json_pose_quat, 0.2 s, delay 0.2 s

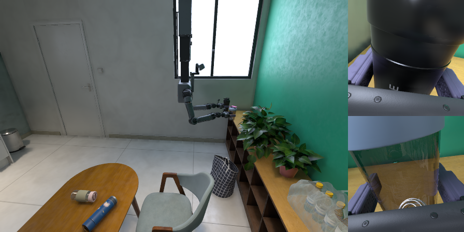R 656 -154 167, 99 14 0, 14 -99 0, 86. L 636 177 177, 100 7 0, 7 -100 0, 88. Base. Camera 114 -2294 1018, -11 92 -38, 99 11 -2
{"right": {"position": [0.656, -0.154, 0.167], "rotation": [0.050, -0.706, -0.048, -0.705], "gripper": 0.086}, "left": {"position": [0.636, 0.177, 0.177], "rotation": [0.024, -0.707, -0.027, -0.707], "gripper": 0.088}, "base": [0.000, 0.000, 0.000]}

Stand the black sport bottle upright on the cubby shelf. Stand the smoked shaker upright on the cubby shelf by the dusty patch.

{"right": {"position": [0.657, -0.154, 0.141], "gripper": 0.076}, "left": {"position": [0.637, 0.177, 0.151], "gripper": 0.078}}
